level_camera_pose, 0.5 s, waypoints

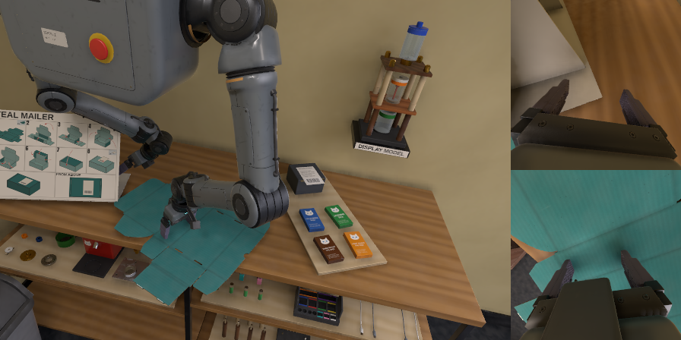R -177 816 806, -18 97 18, 68 -1 73, 90. L -418 787 1084, -69 70 19, 40 16 90, 94. Base. Camera 836, 6 57 82, 99 -10 0
R456704451482597518568499573090 L396697521431570519540516590094 B500500500

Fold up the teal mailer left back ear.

hold
